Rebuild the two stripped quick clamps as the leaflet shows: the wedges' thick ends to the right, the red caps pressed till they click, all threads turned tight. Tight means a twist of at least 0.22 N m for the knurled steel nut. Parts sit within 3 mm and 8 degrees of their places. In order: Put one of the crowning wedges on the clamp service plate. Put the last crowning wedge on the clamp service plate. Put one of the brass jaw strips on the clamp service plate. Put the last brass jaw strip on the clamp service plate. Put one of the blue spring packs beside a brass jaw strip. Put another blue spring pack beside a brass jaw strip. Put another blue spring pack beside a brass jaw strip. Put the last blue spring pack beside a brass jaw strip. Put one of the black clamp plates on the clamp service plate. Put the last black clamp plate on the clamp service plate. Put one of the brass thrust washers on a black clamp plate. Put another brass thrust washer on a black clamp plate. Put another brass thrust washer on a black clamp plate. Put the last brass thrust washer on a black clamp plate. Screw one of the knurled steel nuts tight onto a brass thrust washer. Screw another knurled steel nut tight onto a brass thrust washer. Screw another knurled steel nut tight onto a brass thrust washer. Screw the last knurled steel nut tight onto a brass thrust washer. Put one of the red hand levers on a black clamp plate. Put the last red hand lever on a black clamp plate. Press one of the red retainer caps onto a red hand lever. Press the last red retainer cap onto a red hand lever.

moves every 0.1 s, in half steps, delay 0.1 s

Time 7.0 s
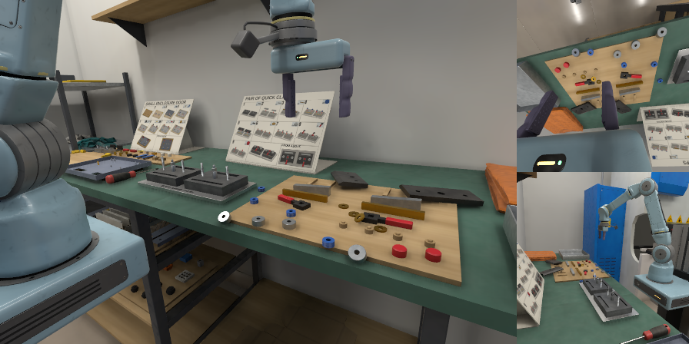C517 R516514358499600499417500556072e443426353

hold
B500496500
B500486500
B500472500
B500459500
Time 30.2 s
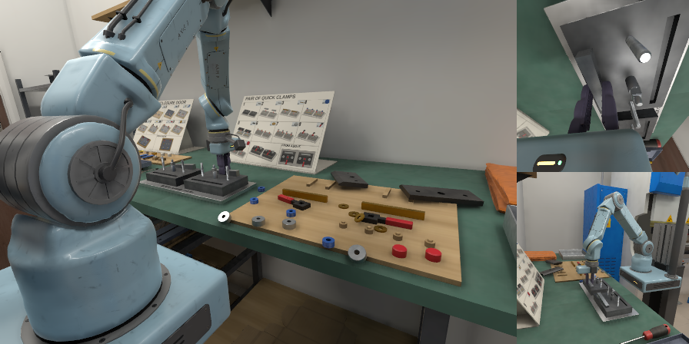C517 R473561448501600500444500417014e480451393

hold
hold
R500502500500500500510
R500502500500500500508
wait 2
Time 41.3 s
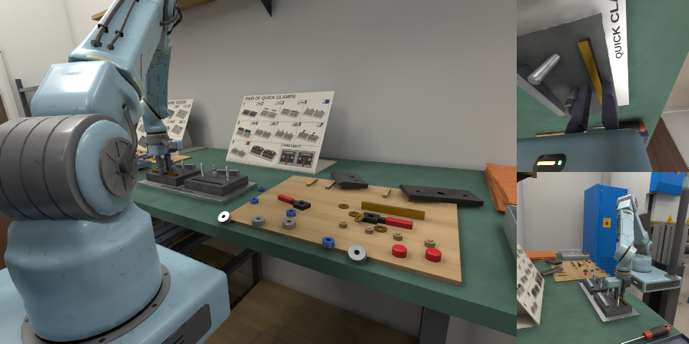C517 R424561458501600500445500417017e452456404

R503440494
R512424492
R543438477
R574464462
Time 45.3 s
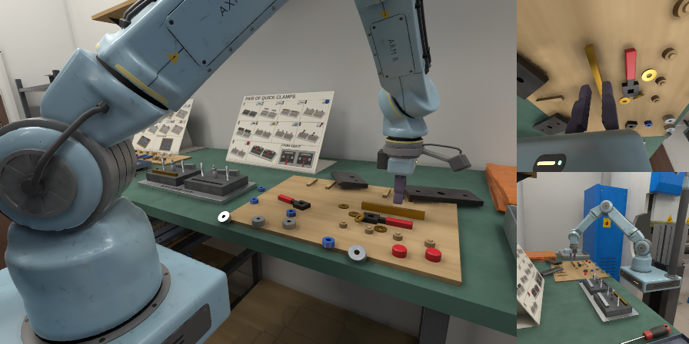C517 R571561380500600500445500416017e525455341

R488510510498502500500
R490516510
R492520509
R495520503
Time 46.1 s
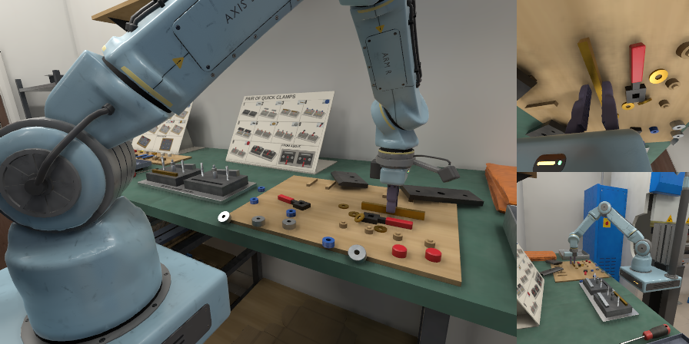C517 R569567382500600499445500417017e526457344

R500500500500500500483
hold
hold
hold
hold
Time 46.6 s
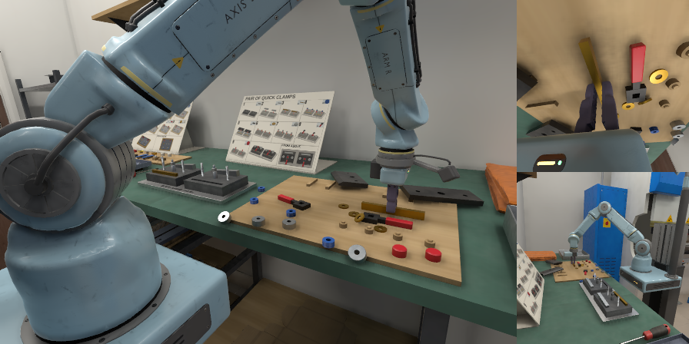C517 R569567382500600499445500417009e526457344

hold
hold
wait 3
R500482500
R500462502
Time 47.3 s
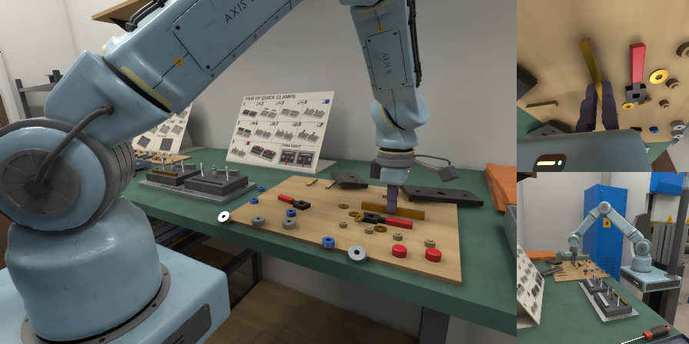C517 R569567382500600499445499417008e526457344

R495434503
R489414506
R467414515
R443428527
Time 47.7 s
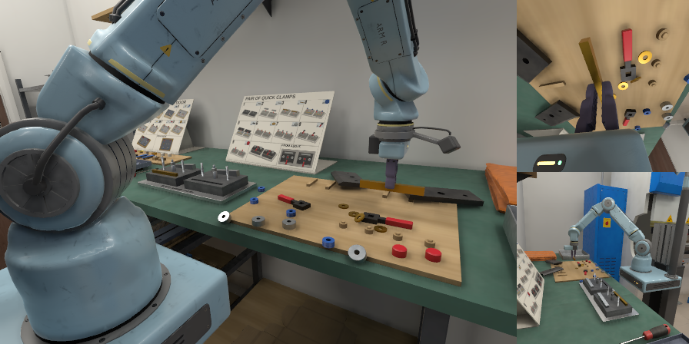C517 R567552383500600499444500417008e521450342

R421456537500500500500
R409482543
R403496546
R403500546
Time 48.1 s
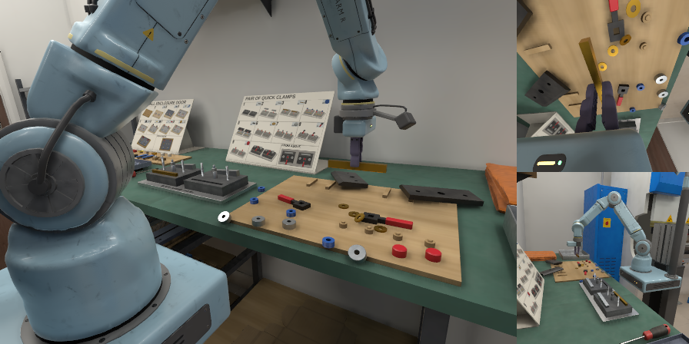C517 R549544391501600499445500417008e509440344

R403500544
R405498545
R403498546
R403498546
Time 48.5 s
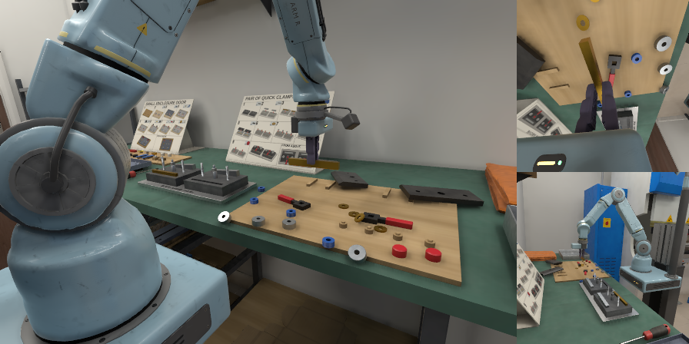C517 R528544401501600499444500417008e499436350

R405500545
R403500546
R403500546
R403500546
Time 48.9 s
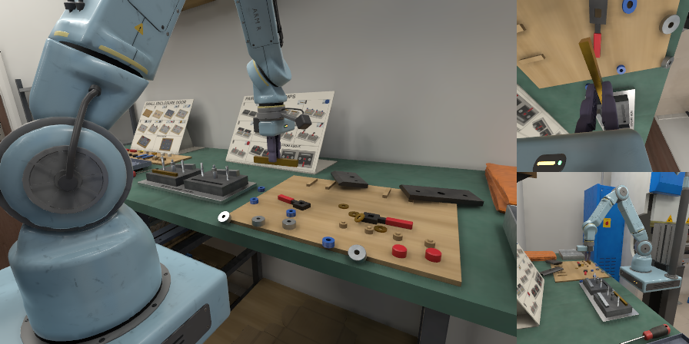C517 R507544411501600499444500417008e490433357

R403498544
R405498545
R405498545
R403500546
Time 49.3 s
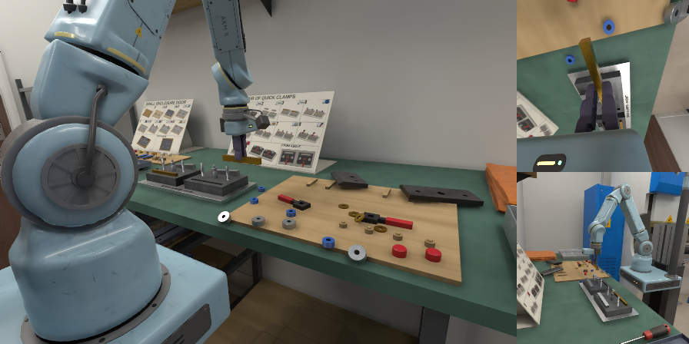C517 R486544421501600499445500417008e482433365

R405500545
R409504543
R429526533
R454548522
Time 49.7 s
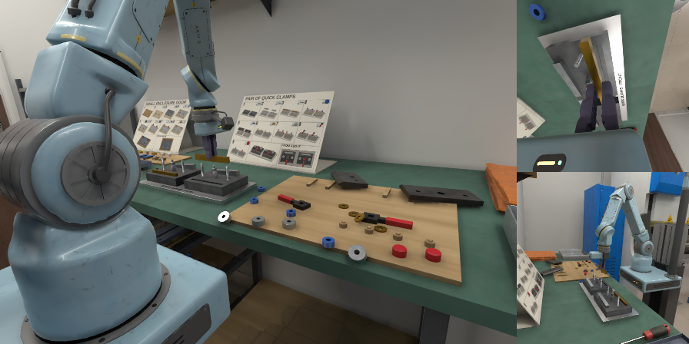C517 R466545430501600499445500417008e474434373

R480552511
R493540503
R500522498
hold
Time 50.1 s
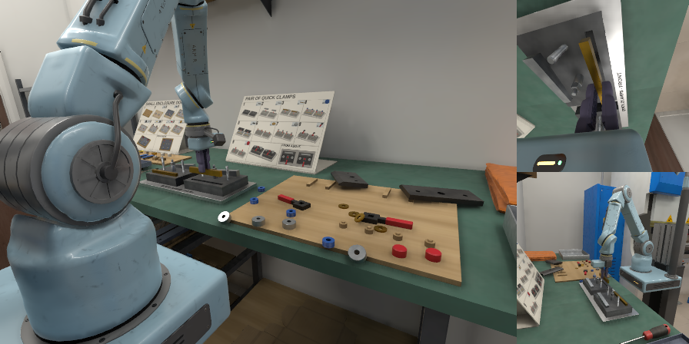C517 R462555432501600499445500417008e472439382

hold
hold
hold
R500506502509500497500
R500512502515500496500
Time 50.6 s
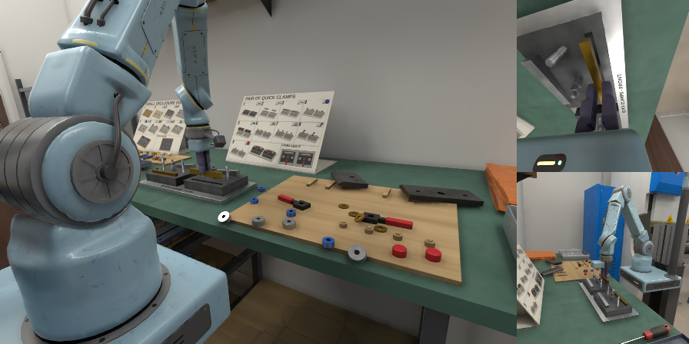C517 R462555432501600500445501417008e472440383

R500514500515498494500
R500514500515500494500
R498512500
R500508498
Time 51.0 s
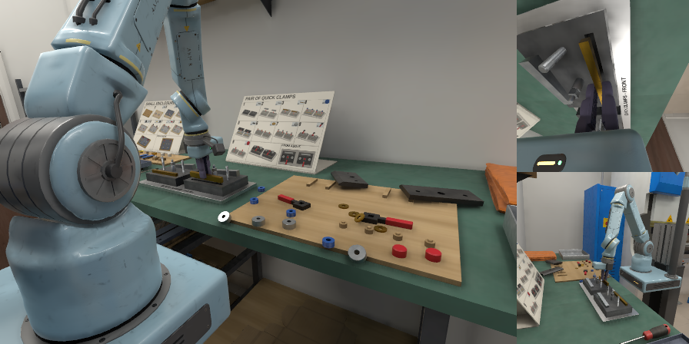C517 R462558432504599511445512417008e468439383

R502506498
R501504496
R499504494
R501504494500500502500
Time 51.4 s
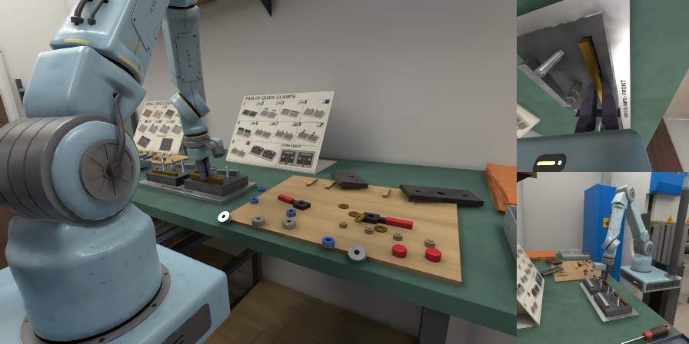C517 R462559432505599511445512417008e467439384

R502504498493500503500
R502504500487500504500
R502506500485500506500
R500506502485500506500
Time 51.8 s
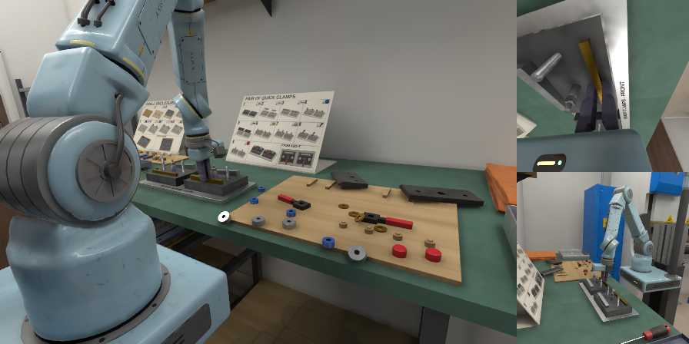C517 R462560432502600506445506417008e470441385

R500504502
R500502502496498501500
hold
hold
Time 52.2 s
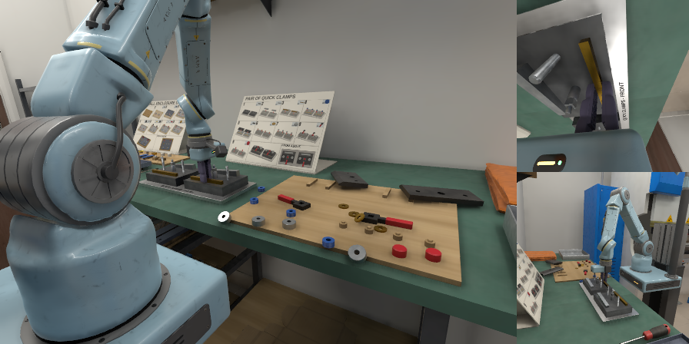C517 R462561432500600500445500416008e473443387

R500500500500500500500
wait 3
R500500500500500500510
R500500500500500500509
hold
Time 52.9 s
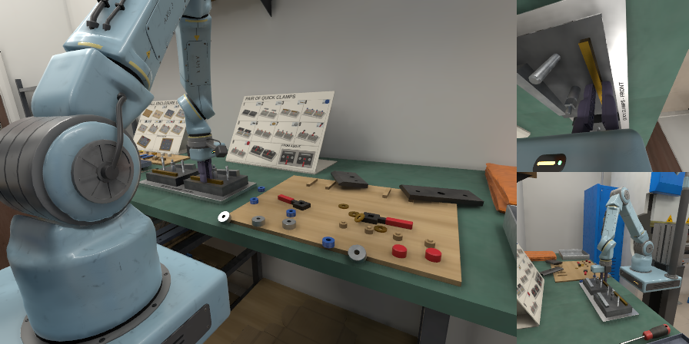C517 R462561432500600500445500416016e473443387

hold
hold
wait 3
R500484500
R500466498
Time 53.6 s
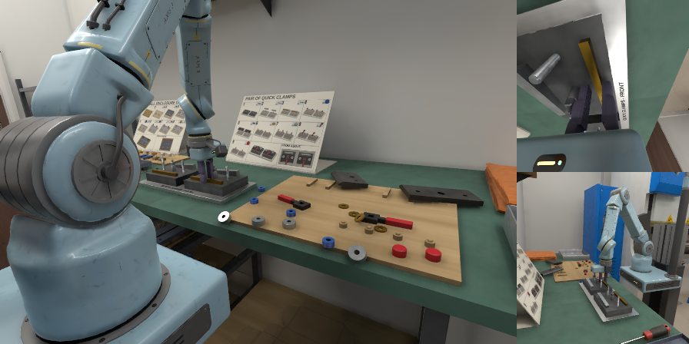C517 R462561432500600500445500416017e473443387

R502442498
R512428500500502500513
R536440502500514500500
R560464502500528500500
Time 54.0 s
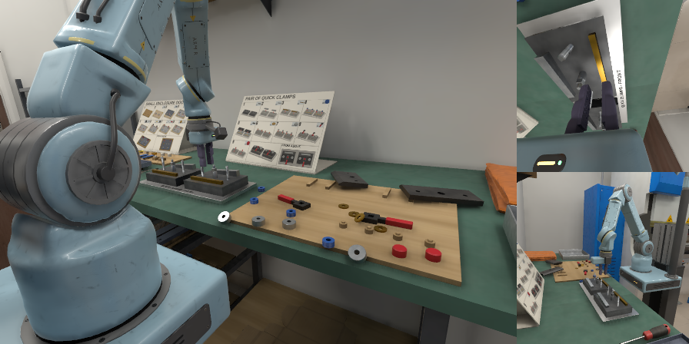C517 R464548432500600500444500417020e473437379

R580486506500536500500
R588496505500538500500
R591502503500538500500
R588508505500538500500
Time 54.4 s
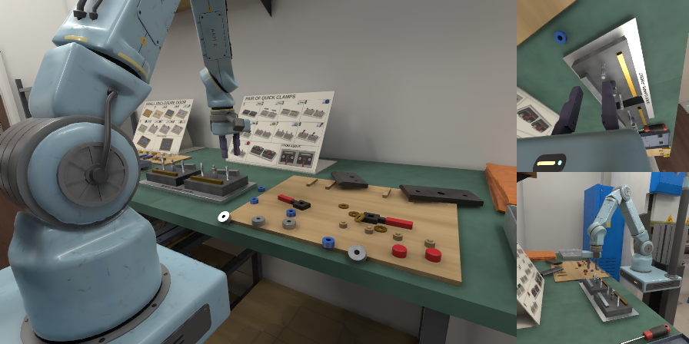C517 R482545433500600500424500435030e478436375

R574522505500534500500
R558540504500526500500
R538562502500516500500
R522580502
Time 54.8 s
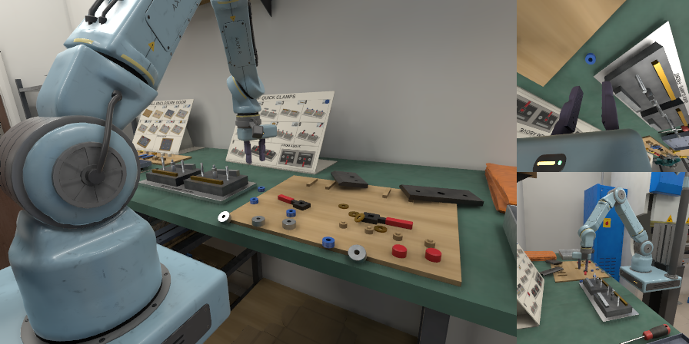C517 R496551434500600500411500454030e485441377

R508574501
R500550500
R500526498
hold
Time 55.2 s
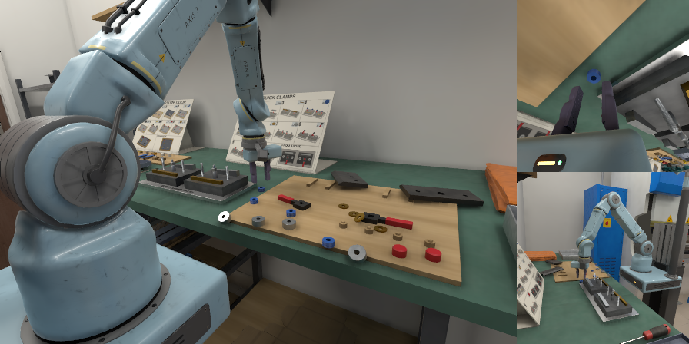C517 R498565434500600500411499455030e489448385

hold
hold
R502510498
R503520496
